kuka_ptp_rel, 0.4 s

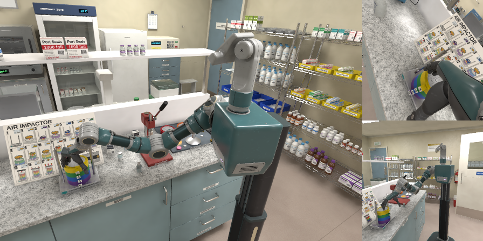R joints 46 12 -22 80 -1 -95 44, 684 -176 163, -2 1 -100, 85 -52 -2, 96, tips 15 -17 121, 21 109 122, 4 110 123, -12 112 120, -28 107 100. Torso joints 837. Base. Camera 371 620 789, -17 -88 -45, -99 16 5

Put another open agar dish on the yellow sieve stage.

PTP_REL {A1 -13.62, A2 3.82, A3 0.25, A4 20.33, A5 -3.33, A6 -8.94, A7 6.49}
SET_thumb({thumb_x 2.1, thumb_y 0.2, thumb_z 0.4})
SET_index({index_x 0.0, index_y 4.7, index_z -1.7})
SET_middle({middle_x 0.0, middle_y 2.4, middle_z -0.8})
SET_little({little_x 0.3, little_y 0.1, little_z -0.5})
